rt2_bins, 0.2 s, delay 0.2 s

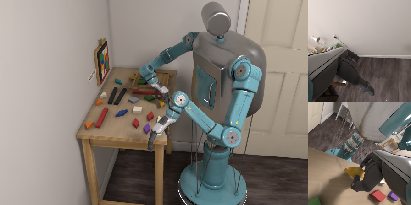R 276 -236 40, 0 -1 -100, -57 82 0, 18, tips 17 23 107, 17 68 108, 6 44 68. L 507 242 148, 0 0 -100, -95 -31 0, 96, tips 15 12 123, 21 -106 124, 4 -106 125. Base. Camera 966 1262 1052, -33 -78 -53, -92 39 0

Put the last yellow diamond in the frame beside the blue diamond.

0 118 83 130 127 129 143 247 128 128 128 128 127 128 128 128 127 128 128 128 128 128 128 0 128 128 128 128 128 128 128 128 128 128 128 128
